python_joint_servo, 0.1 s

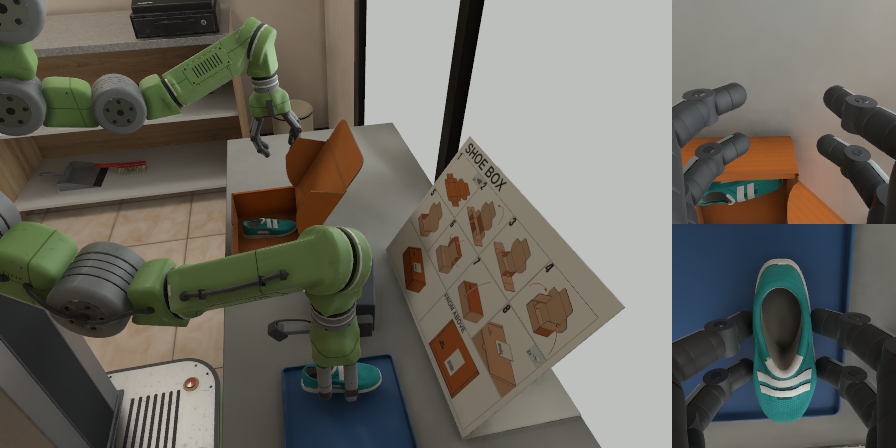R joints 13 3 41 63 128 137 31, 525 -299 46, 0 0 -100, 10 99 0, 29, tips 18 -23 146, 18 22 146, -18 28 147, -18 -28 147. L joints 15 -20 84 47 131 135 -64, 499 299 130, 8 0 -100, 100 1 8, 48, tips 18 32 147, 18 -32 147, -18 -31 146, -18 31 147. Torso joints 719. Base. Camera 467 -672 658, 13 76 -63, 98 -19 -2
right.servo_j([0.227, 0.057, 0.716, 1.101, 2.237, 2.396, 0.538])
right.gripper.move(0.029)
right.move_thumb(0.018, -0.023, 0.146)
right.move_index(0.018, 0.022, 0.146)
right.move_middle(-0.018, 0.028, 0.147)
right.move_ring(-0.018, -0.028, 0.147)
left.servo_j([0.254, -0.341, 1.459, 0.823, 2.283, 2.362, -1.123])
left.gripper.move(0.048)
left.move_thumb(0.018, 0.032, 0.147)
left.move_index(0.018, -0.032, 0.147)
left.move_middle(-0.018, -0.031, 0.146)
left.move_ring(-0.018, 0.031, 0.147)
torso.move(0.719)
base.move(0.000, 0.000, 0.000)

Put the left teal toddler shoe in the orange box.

right.servo_j([0.216, 0.009, 0.900, 1.059, 2.083, 2.596, 0.391])
right.gripper.move(0.014)
right.move_thumb(0.018, -0.016, 0.144)
right.move_index(0.018, 0.011, 0.142)
right.move_middle(-0.018, 0.012, 0.142)
right.move_ring(-0.018, -0.012, 0.142)
left.servo_j([0.254, -0.342, 1.459, 0.824, 2.284, 2.362, -1.123])
left.move_thumb(0.018, 0.031, 0.147)
left.move_index(0.018, -0.031, 0.147)
left.move_middle(-0.018, -0.032, 0.146)
left.move_ring(-0.018, 0.032, 0.147)
